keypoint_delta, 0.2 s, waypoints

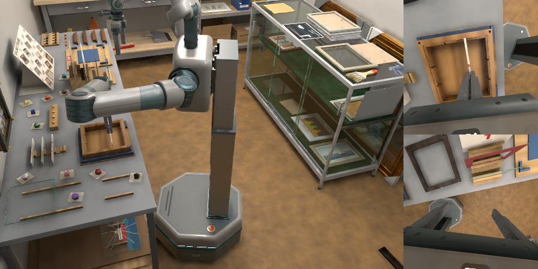R -443 936 1941, 0 100 0, 5 0 100, 128. L -428 1116 1406, 0 100 0, 95 0 30, 3. Base. Camera 1190, 1 63 78, 100 -2 0

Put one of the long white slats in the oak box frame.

R500500500 L500503500495499499503499501 B500500500
